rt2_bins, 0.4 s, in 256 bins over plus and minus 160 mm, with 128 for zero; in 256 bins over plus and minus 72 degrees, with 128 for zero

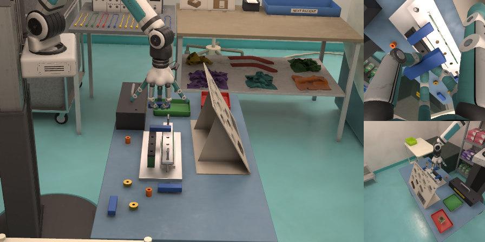R 461 -320 1013, 0 1 -100, -15 -99 -1, 23, tips 0 -20 146, 98 -32 141, 12 16 146, -11 16 146, -99 -32 141. Base. Camera 204 -1991 1802, 18 87 -45, 98 -18 4

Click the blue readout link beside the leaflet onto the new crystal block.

0 129 112 65 128 128 128 241 128 128 128 128 128 128 128 128 128 128 128 128 128 128 128 128 128 128
